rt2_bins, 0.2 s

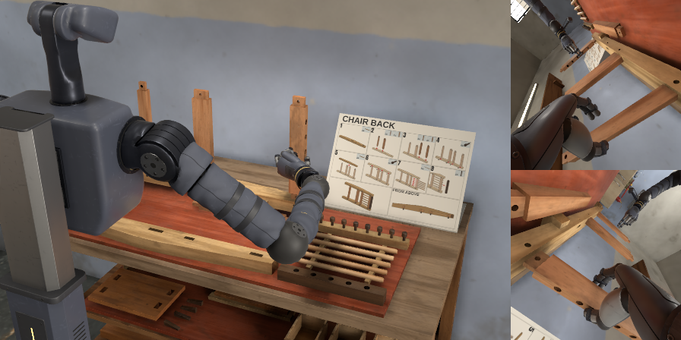R 627 -313 207, 100 9 1, -9 100 0, 40, tips 16 20 124, 24 74 125, 6 75 125, -10 43 56, -22 42 51. L 588 213 229, 100 0 0, 0 100 0, 47, tips 15 -15 124, 24 -77 125, 7 -78 125, -10 -40 63, -21 -39 58. Base. Camera -985 -917 1000, 82 38 -43, 41 -91 -1

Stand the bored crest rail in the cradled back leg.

0 128 128 127 128 128 128 188 128 128 128 128 128 128 128 128 128 128 128 128 128 128 128 128 128 127 128 128 128 132 128 128 128 128 128 128 128 128 128 128 127 129 128 128 129 128 128 128
